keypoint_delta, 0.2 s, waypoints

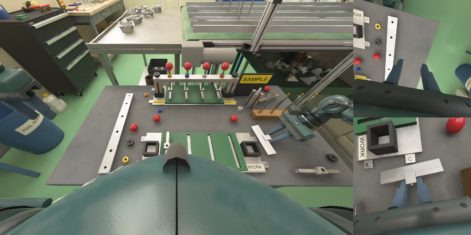R 409 456 251, -50 87 -5, -10 0 100, 22. L -370 246 206, 0 100 0, -100 0 0, 41. Base. Head 0 52. Camera 477, 0 78 62, 100 0 0

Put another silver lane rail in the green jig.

R496475500500502522504502478 L500500500 B500500500
